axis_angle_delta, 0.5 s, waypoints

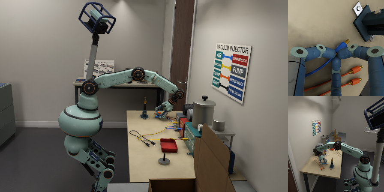R 491 -35 815, -58 12 -80, -23 92 31, 6, tips 0 -10 132, 11 6 130, -9 6 132. Base. Camera 206 -1767 1439, 9 96 -25, 100 -8 4

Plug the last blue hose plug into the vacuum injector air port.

position: 0.6 -2.3 4.6; rotation: -0.01 -0.01 -1.00 14.6; gripper: 0.0; thumb: 0.0 0.6 -0.4; index: -0.6 -0.3 -0.2; middle: 0.8 -0.5 -0.6
